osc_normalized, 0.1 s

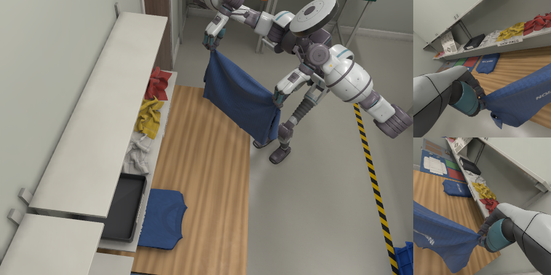R 614 -222 1197, 1 0 -100, 100 0 1, 0, tips 21 53 152, 30 71 155, 6 64 152. L 611 232 1197, 0 0 -100, -100 -1 0, 0, tips 22 -52 152, 29 -71 155, 6 -66 153. Base. Camera 1510 696 2194, -41 -41 -81, -77 64 7

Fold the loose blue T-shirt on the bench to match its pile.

[0.000, 0.000, 0.000, 0.000, 0.000, 0.000, 1.00, 0.000, 0.000, 0.000, 0.000, 0.000, 0.000, 0.000, 0.000, 0.000, 0.000, 0.000, 0.000, 0.000, 0.000, 0.000, 1.00, 0.000, 0.000, 0.000, 0.000, 0.000, 0.000, 0.000, 0.000, 0.000, 0.001, 0.007, -0.003]
